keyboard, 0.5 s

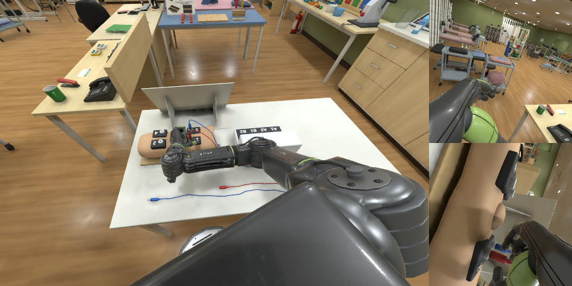R -104 513 424, 57 43 70, -78 2 63, 18, tips 16 25 106, 17 70 108, 7 44 67, -10 41 58, -22 40 53. L -545 62 97, -22 54 81, 98 16 15, 96, tips 15 12 123, 21 -106 124, 4 -106 125, -13 -107 122, -28 -104 102. Base. Head -27 53. Camera 649, 0 80 60, 100 0 0

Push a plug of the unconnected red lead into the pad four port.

R> d9 f1 s46 k2 e2 j18 index 0 -2 0 middle 0 -1 4 ring 0 0 5 little 0 -1 5
